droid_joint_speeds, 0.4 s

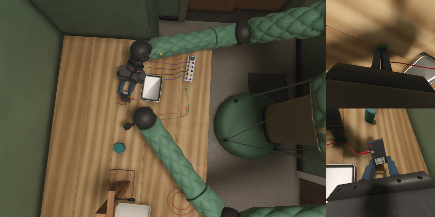R joints 21 20 -15 94 -122 68 -82, 857 -163 83, 44 65 -61, 85 -9 52, 34. L joints 46 18 -64 88 -132 96 62, 761 -31 13, 0 0 -100, 8 -100 0, 4. Torso joints 800. Camera 692 31 1014, 0 -12 -99, -100 5 0

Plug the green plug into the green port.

[0.00, 0.00, 0.00, 0.00, 0.00, 0.00, 0.00, 0.78, -0.06, 0.06, 0.16, 0.18, 0.02, -0.06, 0.27, 1.00, 0.000]
